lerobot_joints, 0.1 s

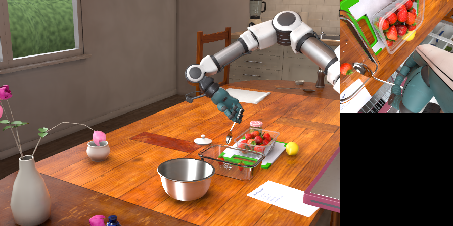R joints 29 58 56 93 -28 106 114, 695 -39 179, -78 45 -44, -26 -87 -43, 0, tips 19 38 106, 19 51 108, 7 45 62, -10 43 55. Camera 103 1327 643, 52 -81 -28, -84 -54 0
{"j1.pos": 28.8, "j2.pos": 58.1, "j3.pos": 56.4, "j4.pos": 93.2, "j5.pos": -28.2, "j6.pos": 105.8, "j7.pos": 113.9, "grip.pos": 0, "thumb_x.pos": 18.9, "thumb_y.pos": 37.5, "thumb_z.pos": 105.9, "index_x.pos": 19.2, "index_y.pos": 50.6, "index_z.pos": 107.7, "middle_x.pos": 6.6, "middle_y.pos": 45.4, "middle_z.pos": 62.2, "ring_x.pos": -10.1, "ring_y.pos": 43.2, "ring_z.pos": 55.3}

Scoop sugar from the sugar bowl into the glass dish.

{"j1.pos": 29.6, "j2.pos": 59.8, "j3.pos": 56.3, "j4.pos": 88.5, "j5.pos": -21.8, "j6.pos": 106.4, "j7.pos": 117.3, "grip.pos": 1, "thumb_x.pos": 19.9, "thumb_y.pos": 44.5, "thumb_z.pos": 102.9, "index_x.pos": 20.2, "index_y.pos": 44.6, "index_z.pos": 103.7, "middle_x.pos": 6.6, "middle_y.pos": 45.5, "middle_z.pos": 62.2, "ring_x.pos": -10.1, "ring_y.pos": 43.2, "ring_z.pos": 55.2}
